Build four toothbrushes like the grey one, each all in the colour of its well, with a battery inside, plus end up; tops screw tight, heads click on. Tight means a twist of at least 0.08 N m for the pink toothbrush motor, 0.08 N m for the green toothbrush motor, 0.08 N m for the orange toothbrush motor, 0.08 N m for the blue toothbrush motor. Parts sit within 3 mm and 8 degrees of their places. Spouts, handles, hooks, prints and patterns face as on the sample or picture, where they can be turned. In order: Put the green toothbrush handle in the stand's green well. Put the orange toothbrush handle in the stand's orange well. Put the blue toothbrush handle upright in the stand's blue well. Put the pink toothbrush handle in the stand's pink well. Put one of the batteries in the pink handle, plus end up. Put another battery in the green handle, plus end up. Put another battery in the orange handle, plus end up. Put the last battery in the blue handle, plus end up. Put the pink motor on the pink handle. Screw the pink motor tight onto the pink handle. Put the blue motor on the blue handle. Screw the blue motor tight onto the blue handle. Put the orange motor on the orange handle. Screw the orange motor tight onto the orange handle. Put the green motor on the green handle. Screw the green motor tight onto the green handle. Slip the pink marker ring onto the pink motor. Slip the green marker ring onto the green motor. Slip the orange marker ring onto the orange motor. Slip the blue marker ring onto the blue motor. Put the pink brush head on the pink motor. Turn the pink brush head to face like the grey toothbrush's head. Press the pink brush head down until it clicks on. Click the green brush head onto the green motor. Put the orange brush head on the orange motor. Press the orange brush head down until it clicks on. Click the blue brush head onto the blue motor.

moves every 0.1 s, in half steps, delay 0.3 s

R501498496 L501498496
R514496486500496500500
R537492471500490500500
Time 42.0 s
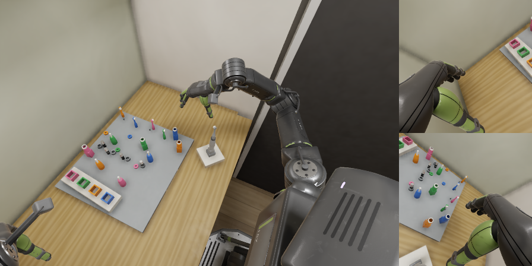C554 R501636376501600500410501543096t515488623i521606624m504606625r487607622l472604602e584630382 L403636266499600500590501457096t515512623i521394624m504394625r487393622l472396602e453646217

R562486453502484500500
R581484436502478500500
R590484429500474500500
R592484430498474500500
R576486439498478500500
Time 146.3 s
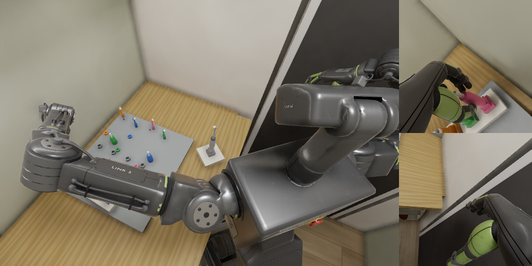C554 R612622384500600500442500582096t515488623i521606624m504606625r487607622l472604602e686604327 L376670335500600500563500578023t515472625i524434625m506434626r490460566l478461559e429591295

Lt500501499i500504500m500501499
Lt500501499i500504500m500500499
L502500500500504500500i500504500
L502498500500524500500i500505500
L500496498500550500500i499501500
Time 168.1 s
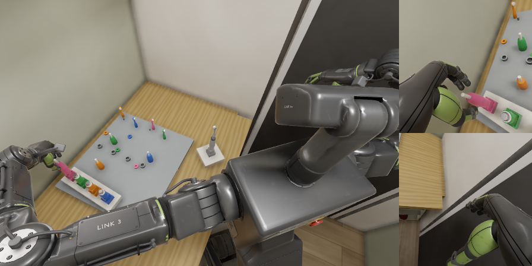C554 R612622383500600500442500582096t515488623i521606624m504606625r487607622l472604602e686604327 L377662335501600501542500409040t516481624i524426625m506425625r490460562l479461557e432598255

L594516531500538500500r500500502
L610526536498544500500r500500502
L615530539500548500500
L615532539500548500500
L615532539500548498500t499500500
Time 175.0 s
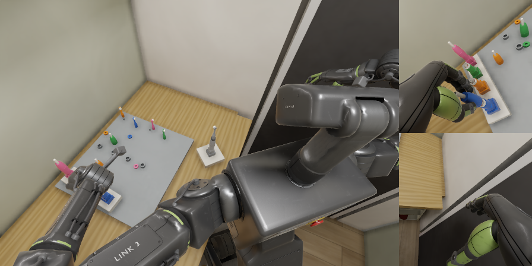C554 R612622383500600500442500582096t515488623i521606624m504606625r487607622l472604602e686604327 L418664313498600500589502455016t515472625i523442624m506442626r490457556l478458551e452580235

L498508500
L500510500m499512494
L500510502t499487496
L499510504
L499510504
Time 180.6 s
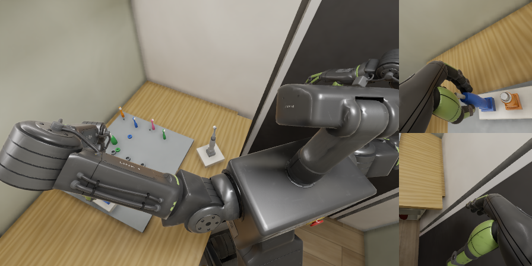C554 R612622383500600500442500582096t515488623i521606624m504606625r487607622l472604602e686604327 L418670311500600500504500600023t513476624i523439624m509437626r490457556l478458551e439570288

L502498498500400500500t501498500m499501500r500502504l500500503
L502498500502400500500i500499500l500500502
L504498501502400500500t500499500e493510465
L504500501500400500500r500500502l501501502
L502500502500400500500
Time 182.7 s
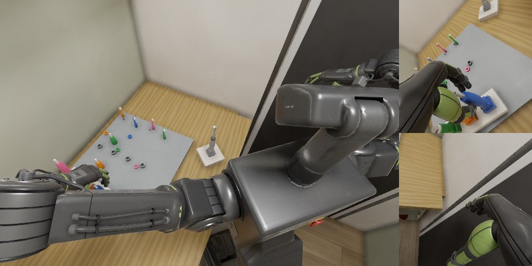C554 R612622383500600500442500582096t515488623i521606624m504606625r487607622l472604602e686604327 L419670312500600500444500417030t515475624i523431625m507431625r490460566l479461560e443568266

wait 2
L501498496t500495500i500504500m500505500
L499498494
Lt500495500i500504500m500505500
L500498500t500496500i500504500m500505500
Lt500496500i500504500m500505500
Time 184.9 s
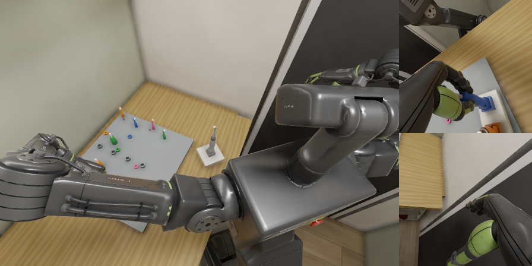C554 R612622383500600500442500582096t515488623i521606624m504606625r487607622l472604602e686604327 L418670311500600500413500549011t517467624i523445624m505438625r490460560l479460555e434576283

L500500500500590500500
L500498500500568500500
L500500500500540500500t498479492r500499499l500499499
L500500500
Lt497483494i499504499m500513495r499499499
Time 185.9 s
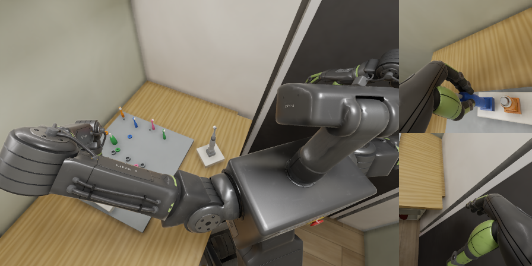C554 R612622383500600500442500582096t515488623i521606624m504606625r487607622l472604602e686604327 L418670312500600500498500600010t516466624i523446624m507437625r490458556l478458551e438571287

Lt500502500i500498500m500498500
L500498500t500504500i500495500m501496500
Lt500508500i501486501m500491500r500501502l500501501
Lt499509500i500485501r500501506l500500503
Lt499505500i500490501m499497500r500500505l500501503
Lr500501503l501502506
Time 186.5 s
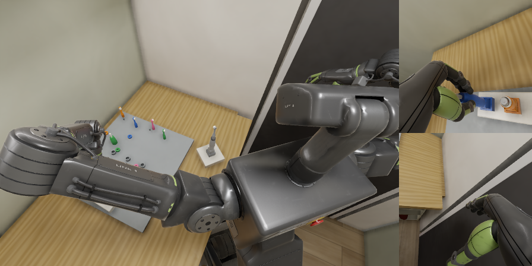C554 R612622383500600500442500582096t515488623i521606624m504606625r487607622l472604602e686604327 L418670312500600500498500600017t516470624i523443624m507434625r490458556l478458551e438571287

Lr500500502
Lr500500502l500500503
Lr500500502l500500502
Lr500500502
Lr500500502
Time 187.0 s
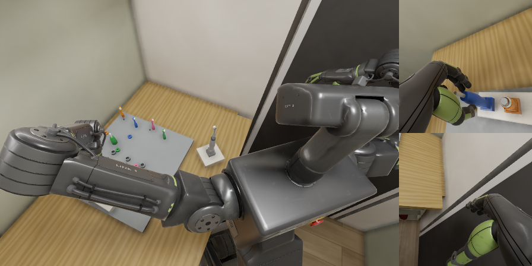C554 R612622383500600500442500582096t515488623i521606624m504606625r487607622l472604602e686604327 L418670312500600500498500600032t515477624i523430625m506429626r490459562l478461558e438571287

Lr500500502
Ll501500501
L500498498
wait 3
L500498500t500498500m500502499
L500496500t501491498i500504499m500506498r500500499l500500498
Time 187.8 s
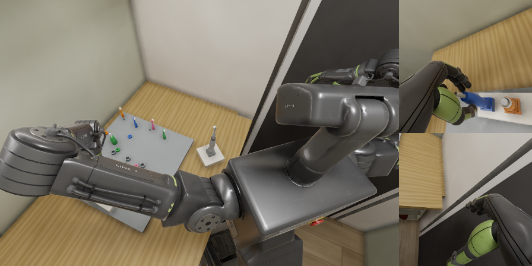C554 R612622383500600500442500582096t515488623i521606624m504606625r487607622l472604602e686604327 L418670311500600500498500600032t515476624i523430625m506429626r490459566l479461560e438571287

Lt500497500i500501500m500502499r500501500l500500499
L500498500500496500500t501490498i500505499m500505499r500500498l500500498
L500498500500474500500t500500501i500500501m500500501r500500501l500500501e499504508
L500500498500448500500t499504501i500499501m500498501
L500500498500424500500
L500500498500408500500
L500498498500400500500
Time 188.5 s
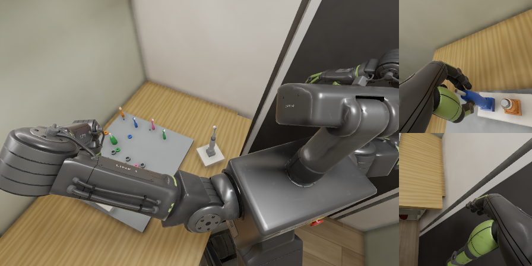C554 R612622383500600500442500582096t515488623i521606624m504606625r487607622l472604602e686604327 L418669311500600500484500599021t516469623i523433625m506434625r490460565l479461559e437572287

L502498498500398500500t500501500
L504498501500396500500e495510465
L502498500500398500500
L502498500502400500500
L504498501502398500500e515484456
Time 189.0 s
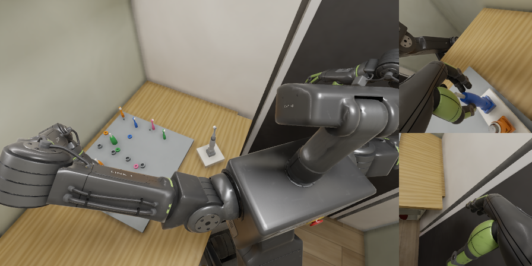C554 R612622383500600500442500582096t515488623i521606624m504606625r487607622l472604602e686604327 L418669311500600500414500550028t515475624i523432626m506431625r490460566l479461560e434577281

L504500501500398500500
L502498502500398500500
L502498502500398500500
L502498502500402500500
L502498502500416500500
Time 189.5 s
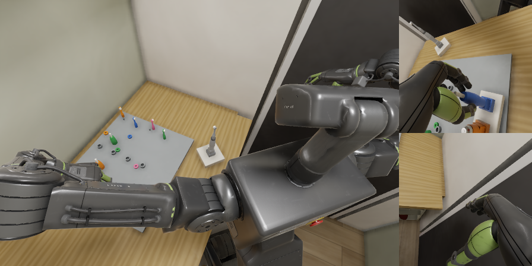C554 R612622383500600500442500582096t515488623i521606624m504606625r487607622l472604602e686604327 L418670311500600500409500458029t515475624i523432626m506431625r490460566l479461560e439572269

L502498500500436502500
L502498500500464502500
L500498502
hold
hold
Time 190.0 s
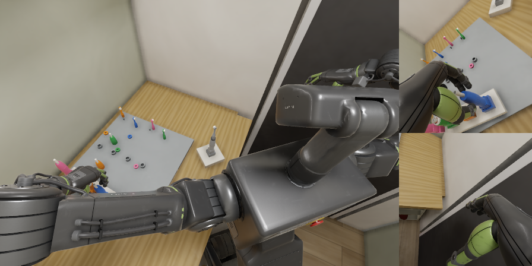C554 R612622383500600500442500582096t515488623i521606624m504606625r487607622l472604602e686604327 L419670311500600499463499407029t515475624i523432626m506431625r490460566l479461560e446565262

hold
hold
L502498502
hold
hold
hold
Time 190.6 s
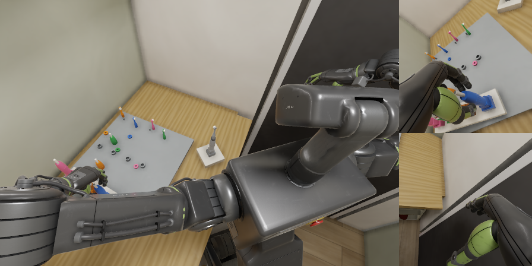C554 R612622383500600500442500582096t515488623i521606624m504606625r487607622l472604602e686604327 L419669312500600499465499406029t515475624i523432626m506431625r490460566l479461560e446565262

L500502502t500496500i500506500m500505500
L499504504
Lt500496500i500506499m500505500
L502500502t500497500i500506499m500505500
Lt500497500i500505500m500505500
Lt500501500m500505500
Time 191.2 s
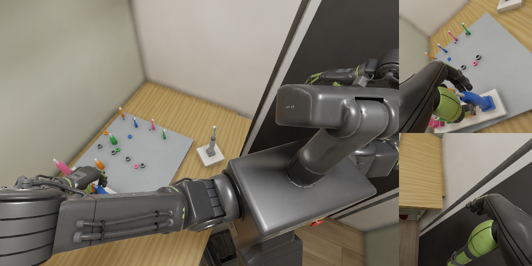C554 R612622383500600500442500582096t515488623i521606624m504606625r487607622l472604602e686604327 L419670312500600499465499406020t515471624i523437626m506436625r490460566l479461560e446566262

Lt500496499i500500499m500502499
Lt501486496i499504498m500505497r500500498l500500498
Lt502477493i499507497m500508496r500500497l501500497
L500500500500502500500t502476492i498510497m499510495
L500500500500512500500i498511496m499512495r500500497l501499497
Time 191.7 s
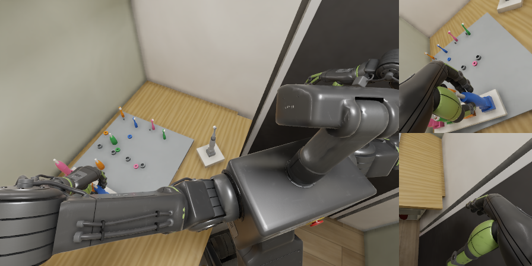C554 R612622383500600500442500582096t515488623i521606624m504606625r487607622l472604602e686604327 L419670312500600499465499406016t515471624i524441625m506439625r490460566l478461559e446565262

L500500500500526500500r500500497
L500500502500538500500l500500498
L500500500500548500500t501485495i499507497m500509496r500500497l500500498
L498500500500552500500t501484495l500500498
L498500500500552500500t501485495i499507498r500499497l500499498
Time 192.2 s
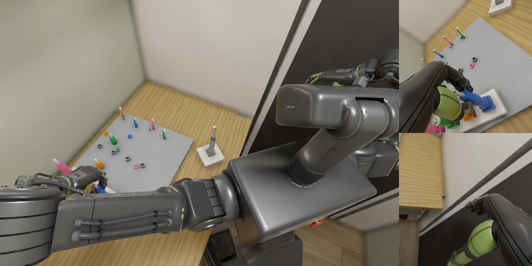C554 R612622383500600500442500582096t515488623i521606624m504606625r487607622l472604602e686604327 L419670312500600500449500414014t515468624i523441625m506439625r490460561l479460555e444567264

L500500500500552500500t501482494i498508498m500510496l500499498e482516525
L500500500498550500500r500499498l500499498
L500500502498550500500t501480493i498510496m500511495r500499498
L500500502500552500500t501478492i498511496m499512495l500499499
L500500500500552500500r499499499
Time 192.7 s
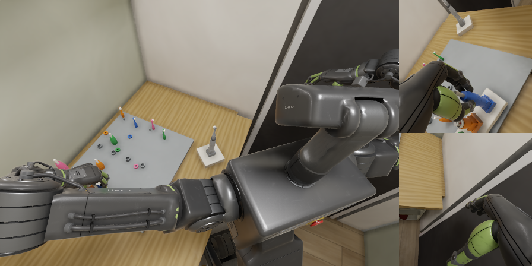C554 R612622383500600500442500582096t515488623i521606624m504606625r487607622l472604602e686604327 L419670312500600500415500448014t516469624i523441625m506439625r490459557l478459552e439572269

L500500500500552500500r499499499
L500500500500552500500
L500500500500550500500
L498500502500550500500
L500500502498552500500
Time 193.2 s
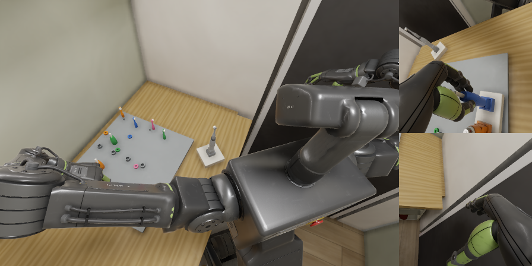C554 R612622383500600500442500582096t515488623i521606624m504606625r487607622l472604602e686604327 L418670311500600500400500494013t516468624i523441625m505439625r490458556l478458551e435576274

L500500502500552500500
L500500502500550500500
L500500500500550500500
L500500500500552500500
L500500500500552500500t500478492r500499500e504490525
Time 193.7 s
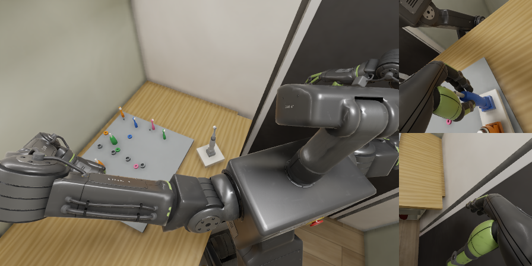C554 R612622383500600500442500582096t515488623i521606624m504606625r487607622l472604602e686604327 L418670312500600500409500541013t516468624i523441625m505439625r490457556l478458551e434578280

L500500502500552502500
L500500502500552502500t499481494i499509497m501510495
L500500502500552500500t499484495i499507497m501509496
L500500500500550500500t499481494i499509497m500510495
L498500500500550500500t499483495i499507498m500509496
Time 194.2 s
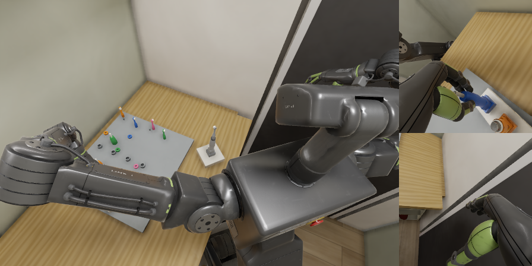C554 R612622383500600500442500582096t515488623i521606624m504606625r487607622l472604602e686604327 L418670312500600500439500579014t515469624i523441625m505439625r490457556l478458551e435576285

L498500502500552500500t500481493i498508497m499510495
L500500502500550500500t500480493m500511495
L500500502500542500500t501478491i498509496m499513494
L500498500500532500500t501478492
L500498500500518500500
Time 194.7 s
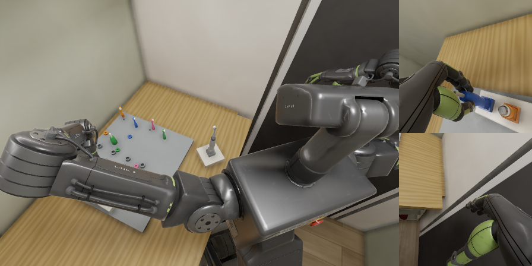C554 R612622383500600500442500582096t515488623i521606624m504606625r487607622l472604602e686604327 L417670312500600500482500598014t514469624i523442625m506439625r490457556l478458551e437573287

hold
hold
hold
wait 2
L500500498
hold
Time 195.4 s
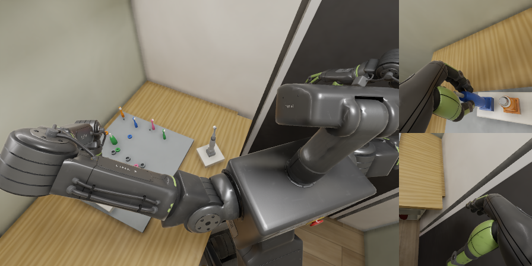C554 R612622383500600500442500582096t515488623i521606624m504606625r487607622l472604602e686604327 L417670312500600500497500600013t514468624i524442624m506439625r490457556l478458551e437572287

hold
L500498500t501483495i499507498m500510496
L500496500t500494499i499502500m500503499
Lt500501500i500499500m500499500
L500498498500496500500t500503500i500497500m500497500
L502498498500474500500t500505500i500495500m500495500
L502498498500448500500t500506500i500491500m500493500r500502504l501502503
L500500500500422500500t501504500m500495500r500501503l500501503e490516498
L500500498500404500500m501498500r500502507l500501504
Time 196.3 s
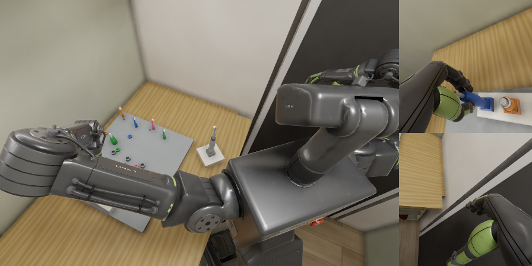C554 R612622383500600500442500582096t515488623i521606624m504606625r487607622l472604602e686604327 L418670311500600500494500600018t514471624i524440625m506436626r490457556l478458551e437572287

L500500498500398500500t501500500r500500504l500501502
L502498498502398500500l501502504
L502498498502398500500r500500502
L504498501500396500500r500500502l501501503e502500460
L504498501500396500500r500500502
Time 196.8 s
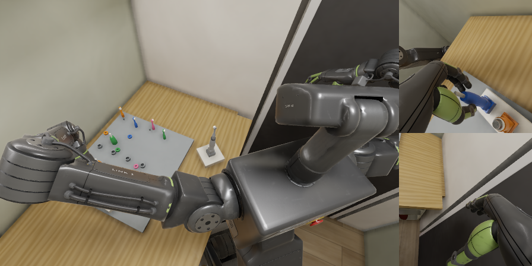C554 R612622384500600500442500582096t515488623i521606624m504606625r487607622l472604602e686604327 L418670311500600500424500565030t515476624i524431625m506431626r490459562l478460555e434577282

L504498501500396500500r500500502l500500502
L504498501500398500500
L502498502500398500500r500501501
L502498502502398500500e536460465
L504498503502400500500
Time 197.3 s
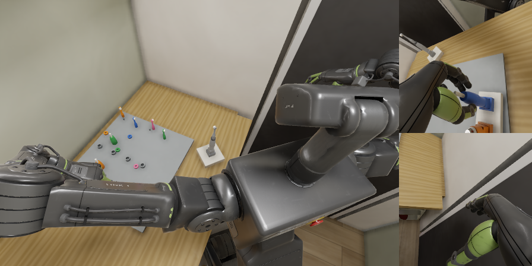C554 R612622383500600500442500582096t515488623i521606624m504606625r487607622l472604602e686604327 L418670311500600500404500473030t515476624i524431625m507431626r490459565l479461559e437574270

L502498502500414502500
L502498502500434500500
L500498502500462500500
hold
hold
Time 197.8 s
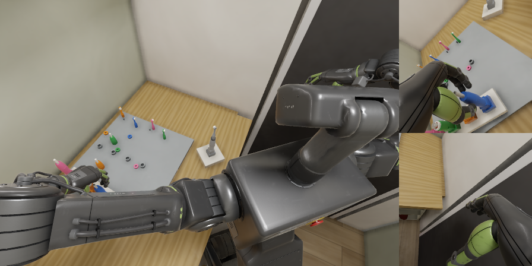C554 R612622383500600500442500582096t515488623i521606624m504606625r487607622l472604602e686604327 L419670312500600500460500408030t515476624i524431625m507431626r490460566l478461560e445566262

hold
hold
hold
L502498502
hold
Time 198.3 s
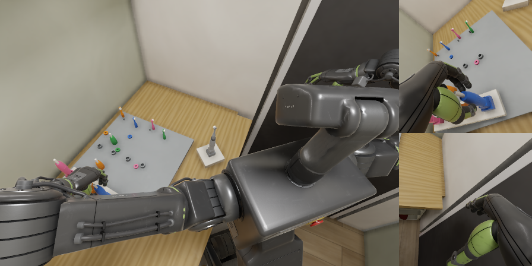C554 R612622383500600500442500582096t515488623i521606624m504606625r487607622l472604602e686604327 L419670312500600500470500405030t515476624i524431625m507431626r490460566l478461560e446565262

hold
L500500502
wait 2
Lt500495500i500503501m500506500
L500500500
Lt500495500i500504500m500506500
Lt500496500i500507500m500506500
L502500502t500499500m500506500
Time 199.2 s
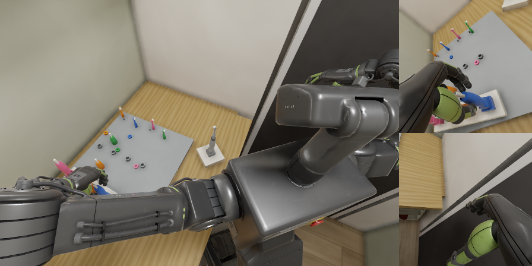C554 R612622383500600500442500582096t515488623i521606624m504606625r487607622l472604602e686604327 L419670312500600500470500405025t515473624i524432626m507434626r490460566l478461560e446565262

Lt500501500i500506500m500501499
Li500507500
Li500506500
Lt500498500i500503500m500501500
L500500500500502500500t501490498i499504498m499504499r500500499l501500499
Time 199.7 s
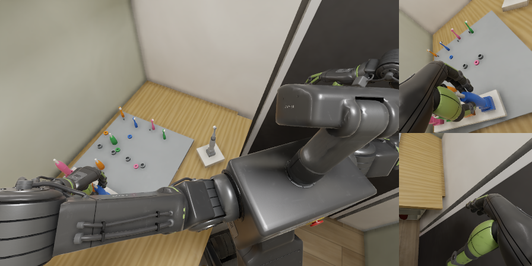C554 R612622383500600500442500582096t515488623i521606624m504606625r487607622l472604602e686604327 L419670312500600500470500405018t515472625i524441626m507439626r490460566l478461560e446565262

L500500500500512500500t502481495i498507497m499508497r500500497l501500497
L500500500500526500500t502476492i497510495m499510495
L498500500500540500500t501483494i498508496m500508496r500500497l501500497
L498500500500548500500t501484495r500500497l501499497
L500498500500552500500
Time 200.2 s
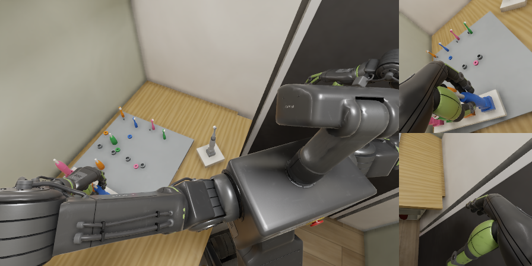C554 R612622383500600500442500582096t515488623i521606624m504606625r487607622l472604602e686604327 L419670312500600500464500407014t515470624i524443626m506439625r490460564l479461558e445566263

L500498502500554500500r500500497l500500498
L500498500498552500500r500499497l500500498
L500500500498552500500
L500498500500552500500
L500498500500552500500r500499498l500499499
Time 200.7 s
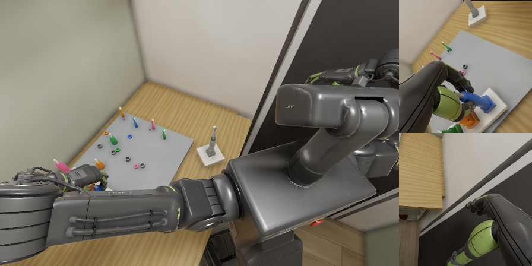C554 R612622383500600500442500582096t515488623i521606624m504606625r487607622l472604602e686604327 L419670312500600500426500433014t516470624i524443625m506439625r490460560l479461554e440571267

L500498500500552500500
L500498500500552500500
L500498502500552500500t500484495r499499499l500499499
L500500502498552500500
L500500500498552500500
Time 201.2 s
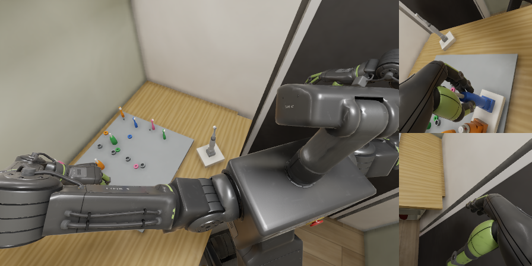C554 R612622383500600500442500582096t515488623i521606624m504606625r487607622l472604602e686604327 L418670311500600500403500476014t516470624i524443625m506439625r490458557l479460552e436576272

L500498500500552500500
L500498500500554500500e498500528
L500498500500552500500
L500498500500552500500
L500498502500552500500
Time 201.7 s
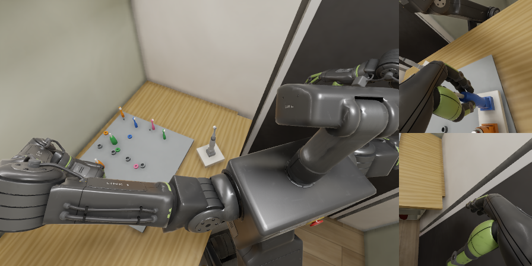C554 R612622383500600500442500582096t515488623i521606624m504606625r487607622l472604602e686604327 L418670311500600500403500525014t515470624i524443625m506439625r489458556l478459551e434578278

L500498502500552500500
L500498500500552500500
L500498500500552500500
L500498500500552502500
L500498500500552502500
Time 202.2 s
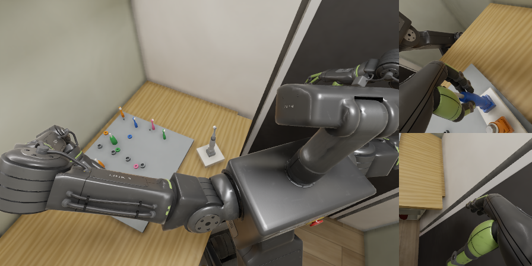C554 R612622383500600500442500582096t515488623i521606624m504606625r487607622l472604602e686604327 L418670312500600501426500568014t515470624i524443625m506439625r489458556l478459551e434577283

L500498502500554500500
L500498502500552500500
L500498500500550500500e511482510
L500498500500544500500
L500498500500534500500
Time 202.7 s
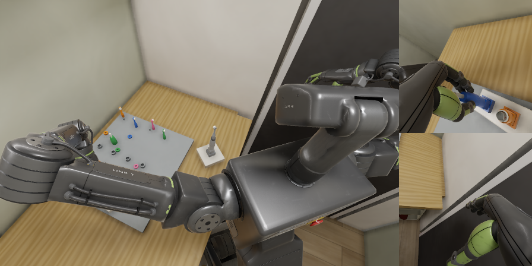C554 R612622383500600500442500582096t515488623i521606624m504606625r487607622l472604602e686604327 L417671312500600500468500595014t515470624i524443625m506439625r489458556l478459551e436574286

L500498502500518500500
L500498500
hold
hold
hold
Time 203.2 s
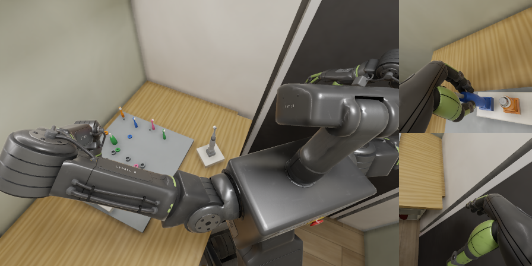C554 R612622383500600500442500582096t515488623i521606624m504606625r487607622l472604602e686604327 L417671312501600500498500600014t515470624i524443625m506439625r489458556l478459551e437572287

hold
hold
L500498498
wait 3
Lt500492498i499504499m500504499
L500496500t499500500i500501500m500501500
Lt500502500i500498500m500498500
L500496500500496502500t500504500i500496500m500496500
L502498498500474502500t500506500i501489500m500493500r500501502l500501502
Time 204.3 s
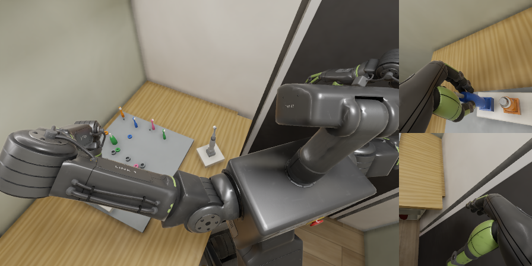C554 R612622383500600500442500582096t515488623i521606624m504606625r487607622l472604602e686604327 L417670312501600500497500600014t515470624i524443625m506439625r489458556l478459551e437572286

L502498498500446500500i500489500m500494500r500501504l500501504
L500500498500420498500t500501500i499493500l500501503
L500500498500402500500m500499500r501503504l501501505
L502500498500394500500r500501505l501501504
L502498500502392500500l501501504
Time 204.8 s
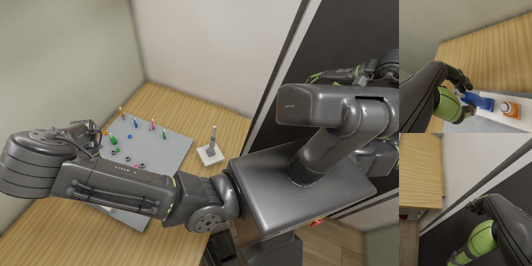C554 R612622383500600500442500582096t515488623i521606624m504606625r487607622l472604602e686604327 L418670311500600500470500595030t515477624i525432625m506432625r490459559l478460554e435575286

L502498498502392500500r500499503e498508461
L504498499500392500500r500500502
L504498501500392500500
L504498503502394500500
L504498503502394500500e527468460
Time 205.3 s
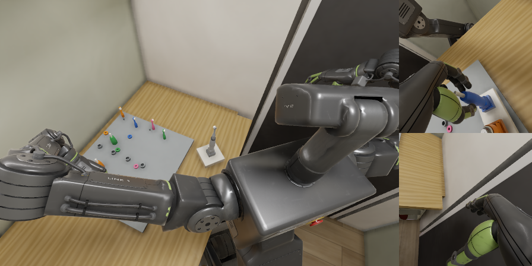C554 R612622383500600500442500582096t515488623i521606624m504606625r487607622l472604602e686604327 L418670311499600500404499527029t515475624i523431625m506431625r490460565l479461559e434578276

L504498503500394500500
L502498502500392500500
L502498502500396500500
L502498502500410500500
L502498502500432502500
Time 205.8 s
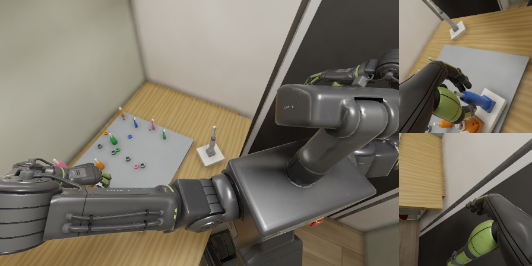C554 R612622383500600500442500582096t515488623i521606624m504606625r487607622l472604602e686604327 L419670312500600500426500433029t515475624i523431625m506431625r490460566l479461559e441570265

L500498502500462502500
hold
hold
hold
hold
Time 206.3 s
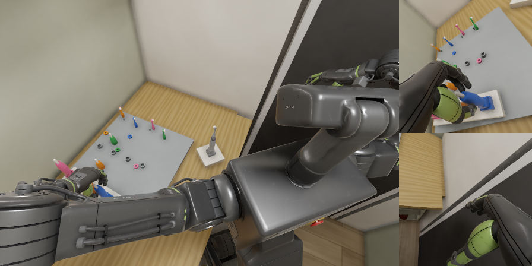C554 R613622383500600500442500582096t515488623i521606624m504606625r487607622l472604602e686604327 L419670312500600499480499402029t515475624i523431625m506431625r490460566l479461559e447564260

L500500502
L499500504
hold
hold
hold
L502500500t500495500i500505500m500505500
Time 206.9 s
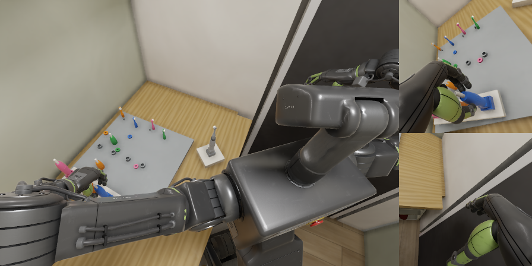C554 R612622383500600500442500582096t515488623i521606624m504606625r487607622l472604602e686604327 L419670312500600499479499402029t515475624i523431625m506431625r490460566l479461559e447565260

L504500501
L504500501t500495500i500505500m500505500
Lt500496500i500505500m500505500
Lt500496500i500505500m500505500
Lt500501500i500505500m500500499
Li500505500
